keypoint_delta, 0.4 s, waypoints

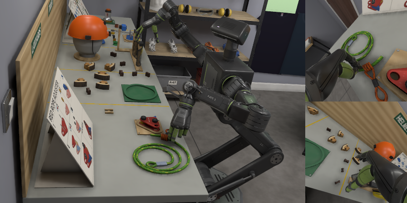R 40 578 1965, 0 100 -1, -100 0 -9, 96, tips 15 -12 123, 21 106 124, 4 106 125, -13 107 122, -28 104 102. L 179 781 1267, -8 100 3, 26 -1 97, 0, tips 14 -46 121, 24 -46 124, 6 -53 124, -10 -41 60, -21 -40 54. Base. Camera 1659, 5 44 90, 99 -12 0

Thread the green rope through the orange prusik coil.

R501500500500499499500499499t500500500 L500500500506500524494500477t501519503i499479501m500487500r500501506l500500504 B500500500
